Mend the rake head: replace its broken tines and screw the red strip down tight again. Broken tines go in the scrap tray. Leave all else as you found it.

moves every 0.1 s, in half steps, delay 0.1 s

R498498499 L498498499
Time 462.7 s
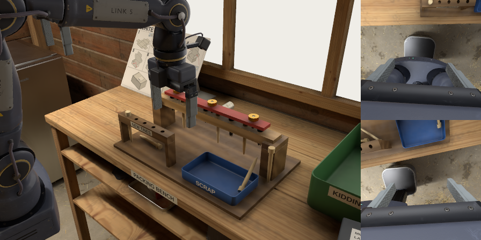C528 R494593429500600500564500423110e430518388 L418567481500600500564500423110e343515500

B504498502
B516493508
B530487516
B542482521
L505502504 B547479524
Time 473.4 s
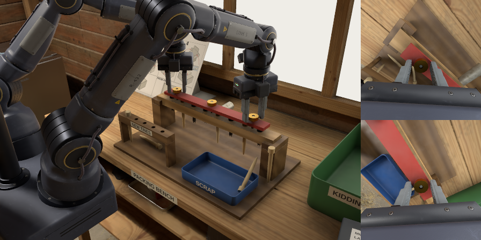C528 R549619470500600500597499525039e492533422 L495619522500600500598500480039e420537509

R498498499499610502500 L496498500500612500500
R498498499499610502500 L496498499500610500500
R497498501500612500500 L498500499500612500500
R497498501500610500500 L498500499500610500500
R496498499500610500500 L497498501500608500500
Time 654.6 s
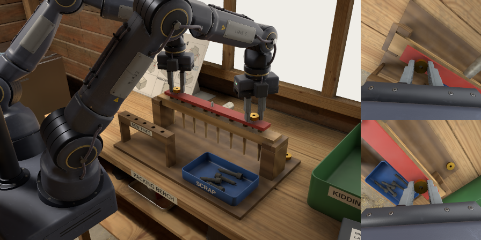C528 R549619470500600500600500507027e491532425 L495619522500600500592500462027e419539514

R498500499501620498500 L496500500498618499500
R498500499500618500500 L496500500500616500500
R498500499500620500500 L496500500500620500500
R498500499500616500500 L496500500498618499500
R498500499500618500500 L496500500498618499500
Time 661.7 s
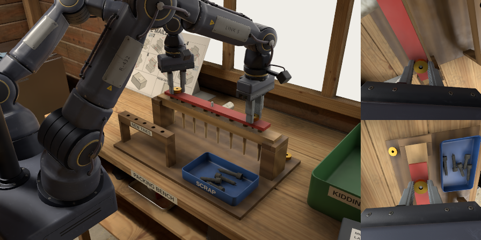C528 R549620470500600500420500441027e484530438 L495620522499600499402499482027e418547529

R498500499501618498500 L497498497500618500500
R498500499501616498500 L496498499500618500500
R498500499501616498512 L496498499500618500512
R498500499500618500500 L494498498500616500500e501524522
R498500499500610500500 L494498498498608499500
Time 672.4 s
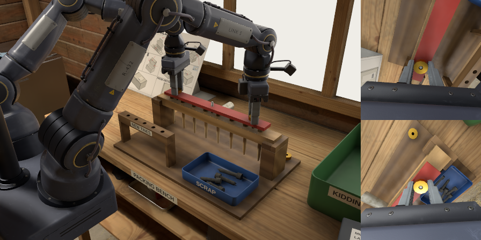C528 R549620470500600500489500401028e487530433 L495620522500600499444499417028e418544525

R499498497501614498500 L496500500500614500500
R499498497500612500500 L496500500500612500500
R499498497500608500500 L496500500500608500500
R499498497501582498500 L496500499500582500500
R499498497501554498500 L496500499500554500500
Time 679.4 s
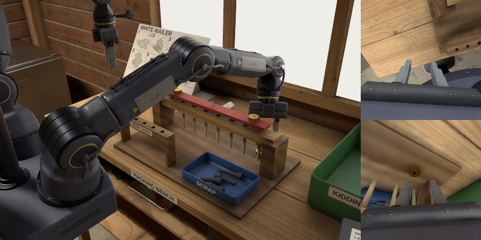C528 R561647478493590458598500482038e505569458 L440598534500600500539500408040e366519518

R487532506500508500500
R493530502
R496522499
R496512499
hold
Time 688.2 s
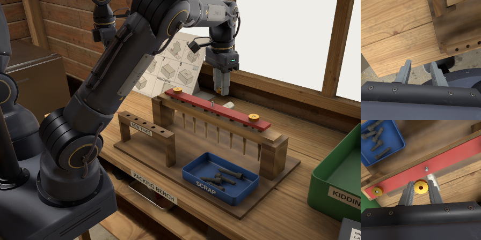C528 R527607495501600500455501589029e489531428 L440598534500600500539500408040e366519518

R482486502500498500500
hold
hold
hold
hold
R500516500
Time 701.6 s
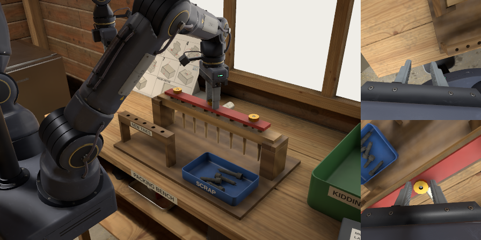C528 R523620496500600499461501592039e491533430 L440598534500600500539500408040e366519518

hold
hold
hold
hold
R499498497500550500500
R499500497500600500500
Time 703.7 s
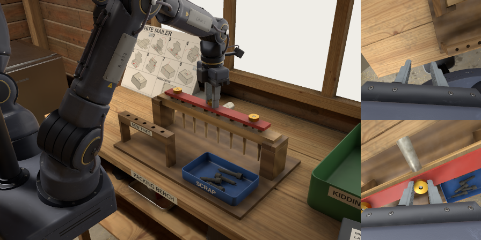C528 R522620496500600500535500406027e477527441 L440598534500600500539500408040e366519518

R501500498501620503500e475498527
R501500498501616503500
R501500498500620500500
R501500498500618500500
R501500498500618500500
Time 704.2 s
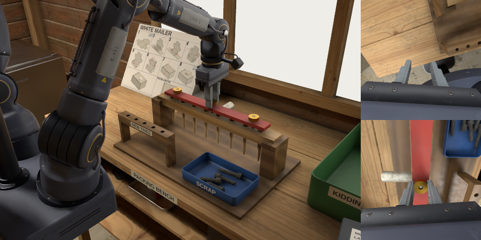C528 R522620496500600501430500429027e471526448 L440598534500600500539500408040e366519518

R501500498500618500500
R501500498500616500512
R501500498499616502500
R499500497499608502500
R499500497500570500500
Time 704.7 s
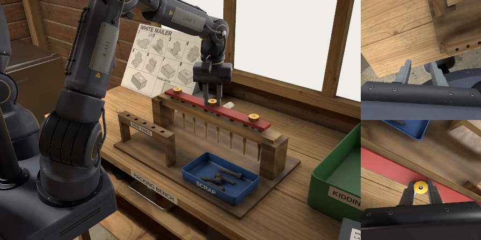C528 R522620496500600500405500531027e464527456 L440598534500600500539500408040e366519518

R499500497500514500500
R499498497500454500500
R499498497500406500500
R499498497500386500500
R499500497500380500500
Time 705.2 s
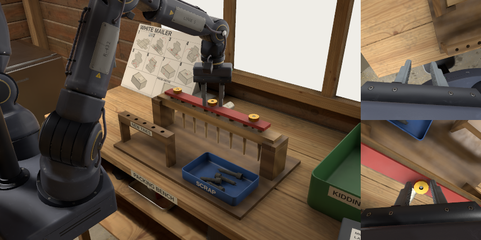C528 R523620496500600500400500504039e464527456 L440598534500600500539500408040e366519518

R498498499501382498500
R498498499503382499500
R498498499500382500500
R499498497500380500500
R498498499500380500500
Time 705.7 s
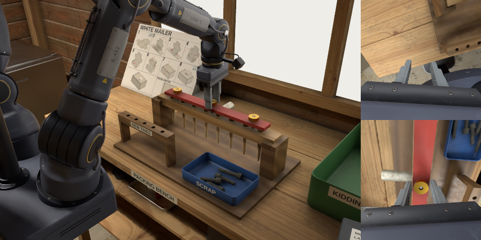C528 R523620496500600501464501407039e473526446 L440598534500600500539500408040e366519518

R499498497500382500500
R498500499500384500500
R498500499501384498500
R498498499501382498500
R497498497500382500500
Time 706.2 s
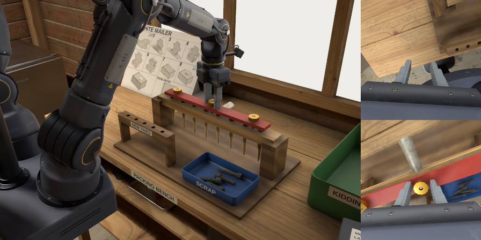C528 R523620496500600501560501420039e478527441 L440598534500600500539500408040e366519518

R499498497500384500500
R498498499500384500500
R498500499500382500500
R499500497501384498500
R499498497501382498500
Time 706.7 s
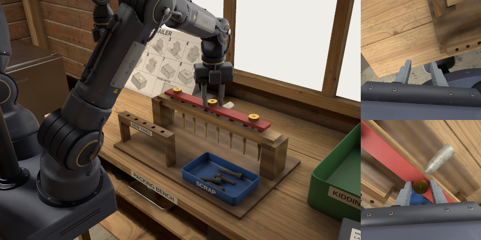C528 R523620496499600500598501518039e484529436 L440598534500600500539500408040e366519518

R496498499500382500500
R498498499500380500500
R498500499502384501500
R498500499502382501500
R498500499501382498483
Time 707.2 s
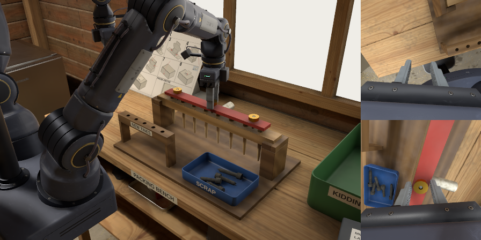C528 R523620496499600500527500596039e489531432 L440598534500600500539500408040e366519518

R498498499501380498500
R498498499501390498478
R499498497500432500500
R499498497500476500500
hold
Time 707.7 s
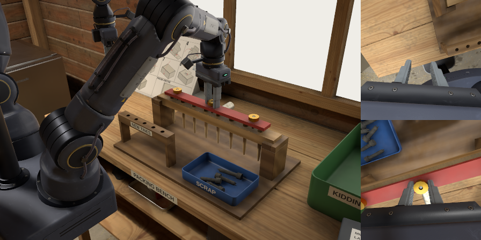C528 R522620496500600500443500582028e493534429 L440598534500600500539500408040e366519518

hold
hold
R499498497500552500500
R499498497500600500500
R498498499500618500500
R498498499499620502500
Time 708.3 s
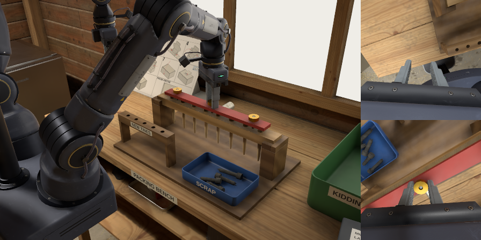C528 R522620496500600500476500597028e491533430 L440598534500600500539500408040e366519518

R498498499499618502500
R498498499500620500500
R498498499500618500500
R498498499499616502500
R498498499499620502500
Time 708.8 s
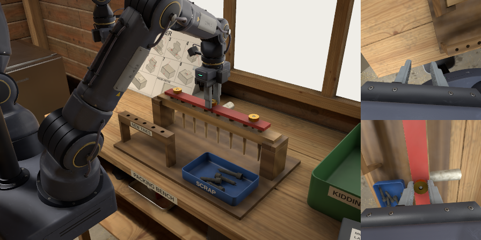C528 R522620496499600500577500563028e486530433 L440598534500600500539500408040e366519518

R498498499497618501500
R498498499497618501500e476492523
R498498499500616500500
R498498499500620500500
R498498499499620502500
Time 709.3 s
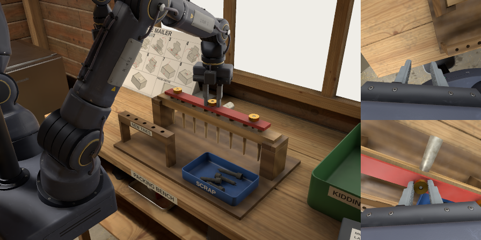C528 R522620496500600500585500447028e479527439 L440598534500600500539500408040e366519518

R498498499501616503500
R498498499502618501500
R500498500500616500500
R498498499500618500500
R498498499500616500500
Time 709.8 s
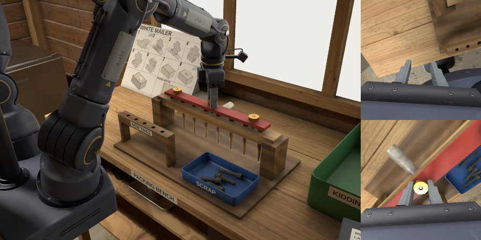C528 R523620496500600501490501401027e474526445 L440598534500600500539500408040e366519518

R498498499500618500500
R498500499500618500500
R498500499500620500500
R498500499500620500500
R500500500500618500512
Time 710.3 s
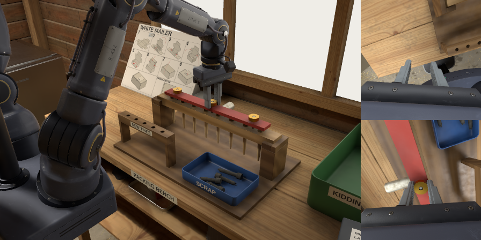C528 R522620496500600500411501455027e468526451 L440598534500600500539500408040e366519518

R500500500500618500500
R500500500500610500500
R500500500502566501500
R499500497500516500500
R498498495500456500500
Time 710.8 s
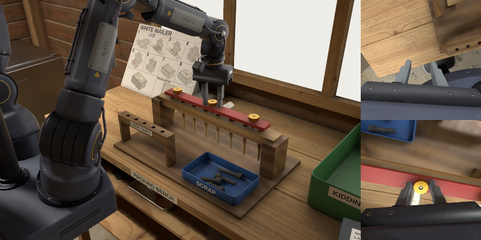C528 R523620496500600500412500548039e462528458 L440598534500600500539500408040e366519518

R499498497500408500500
R501498498501390498500
R498498499501384498500
R496500499500384500500
R499500497500384500500
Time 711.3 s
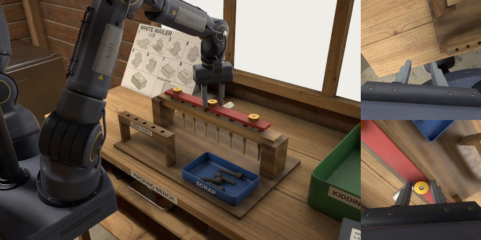C528 R522620496501600501404501473039e467526452 L440598534500600500539500408040e366519518

R499498497500384500500
R499498497500386500500
R498498499500388500500
R498498499500384500500
R498498499500386500500
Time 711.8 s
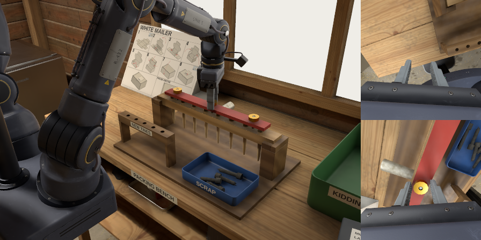C528 R522620496500600501480500402039e474526445 L440598534500600500539500408040e366519518

R499498497503384499500
R499498497503386499500
R498500499500386500500
R498500499500386500500
R498500499501386498500
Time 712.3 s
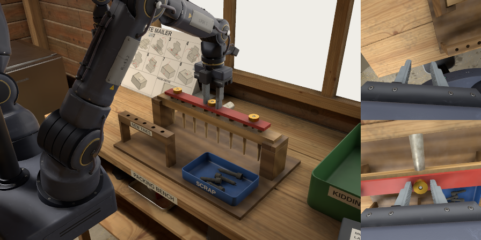C528 R522620496499600501578501437039e480528439 L440598534500600500539500408040e366519518

R499498497501384498500
R498498499500386500500
R498498499500386500500
R498500499501386498483
R497500497501386498500
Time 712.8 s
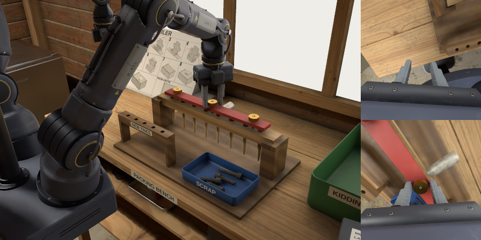C528 R523620496499600500592501540039e486530435 L440598534500600500539500408040e366519518

R497498497500392500478
R498498499500432500500
hold
hold
R498498499500500500500
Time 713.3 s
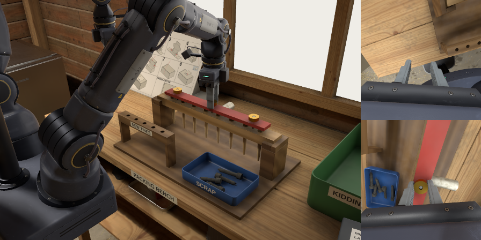C528 R523620496500600500541500591027e489532432 L440598534500600500539500408040e366519518

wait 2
R498500499500550500500
R498500499500598500500
R498500499500612500500e480490520
R498500499499612502500
R498500499499612502500
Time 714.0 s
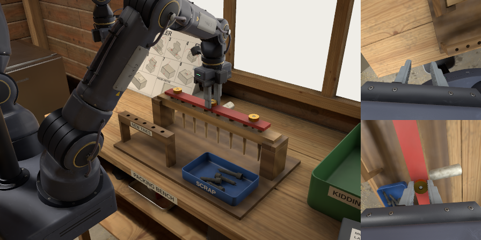C528 R522620496500600500585500553027e486530434 L440598534500600500539500408040e366519518

R498500499499614502500
R498500499499616502500
R498500499499614502500
R498500499502616501500
R498500499502616501500
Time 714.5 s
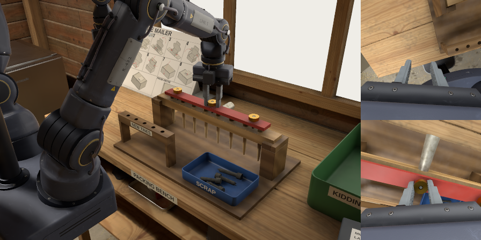C528 R522620496500600500587500451027e480528439 L440598534500600500539500408040e366519518

R500500500501614503500
R500500500501616503500
R500500500501614503500
R501500498502614501500
R501500498502614501500
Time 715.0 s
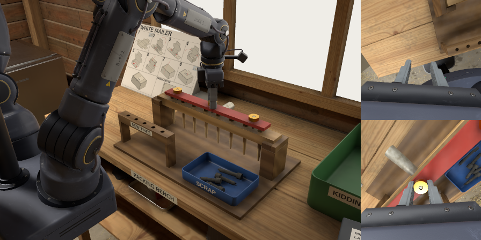C528 R522620496500600500496500400027e475526444 L440598534500600500539500408040e366519518

R501500498500612500500
R499498497500462500500
hold
hold
hold
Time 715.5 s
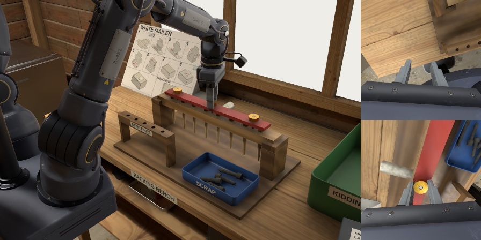C528 R522620496499600500470500404027e474526445 L440598534500600500539500408040e366519518

hold
R501498498501522498500
R501498498501542498500
R499498497500534500500
hold
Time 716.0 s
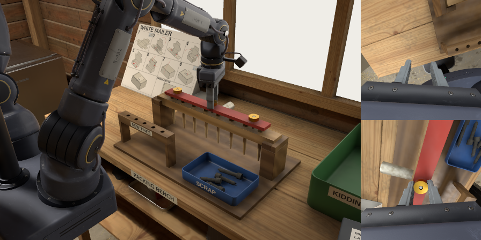C528 R522620496500600500458500409027e473526446 L440598534500600500539500408040e366519518

hold
R498498499502506501513
hold
R499498497500506500500
hold
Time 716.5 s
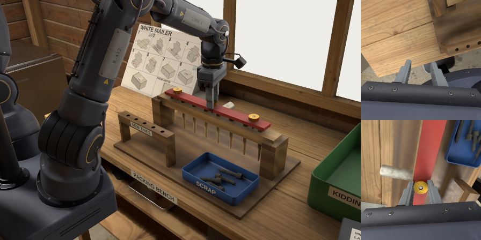C528 R522620496500600501453500412040e473526446 L440598534500600500539500408040e366519518

R498496499
R498484499
R499468497501500498520
R497448490501498498500
R494436476500494500500
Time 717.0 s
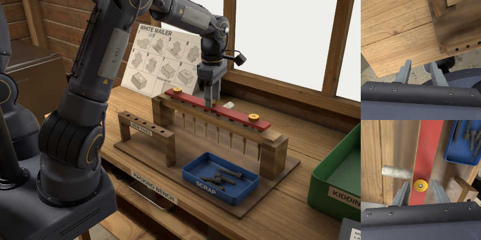C528 R522617496500600501452501412054e472525445 L440598534500600500539500408040e366519518

R490442447500478500500
R484454415500462500500
R483462396500454500500
R482462389498452499500
R481464395498454499500
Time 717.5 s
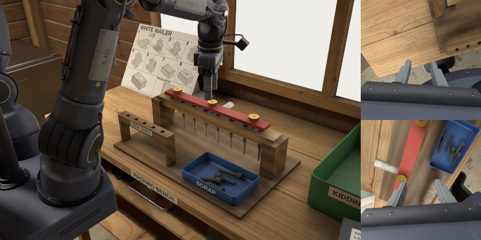C528 R520603479500600501475501403060e467518425 L440598534500600500539500408040e366519518

R484468406498460499500
R488478429498470499500
R493486457498482499500
R495492479497492501500
hold
